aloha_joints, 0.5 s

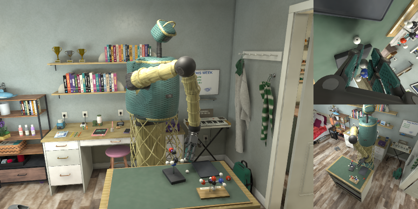R joints 108 -11 31 121 70 78 -116, 554 -63 96, 51 -57 -64, 73 -11 68, 20. Torso joints 814. Camera 1572 -811 769, -86 44 -25, 46 89 -1
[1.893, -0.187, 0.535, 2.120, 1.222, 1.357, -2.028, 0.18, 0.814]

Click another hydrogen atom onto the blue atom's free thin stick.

[1.900, -0.157, 0.499, 2.201, 1.142, 1.345, -2.325, 0.00, 0.812]
